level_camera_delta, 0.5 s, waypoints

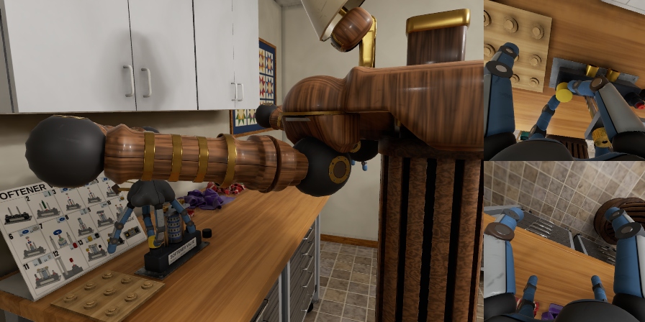R 491 278 1561, 0 100 0, -70 0 -72, 195, tips 0 -110 179, 109 0 179, 0 109 179, -109 0 179. L -264 357 886, 0 100 0, -56 0 83, 28, tips 0 23 178, 117 0 176, 1 -24 178, -117 0 176. Base. Camera 1411, 0 15 99, 100 3 0

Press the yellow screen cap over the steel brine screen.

R501500500 L501516501500500500483t500477486i499500500m499533479r501500500 B500500500
